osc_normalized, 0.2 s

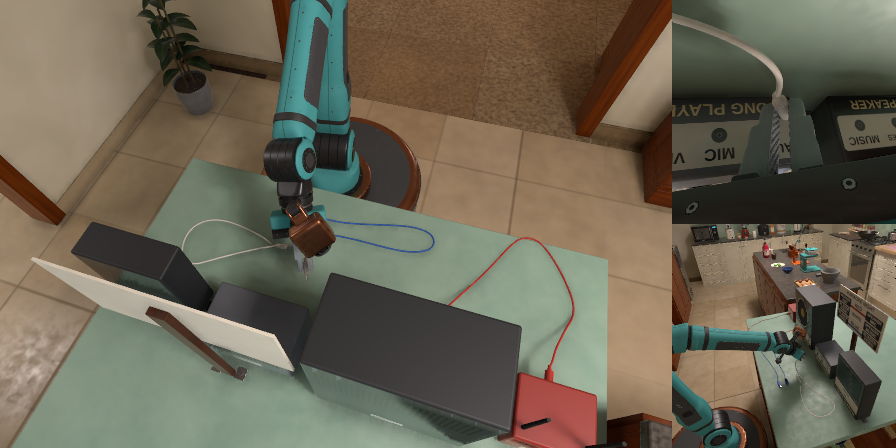R 569 124 69, 58 27 -77, -42 91 0, 10. Camera 903 339 881, -47 -20 -86, -31 95 -4

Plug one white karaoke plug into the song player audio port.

[0.020, 0.049, -0.001, -0.001, 0.010, -0.211, 1.00]
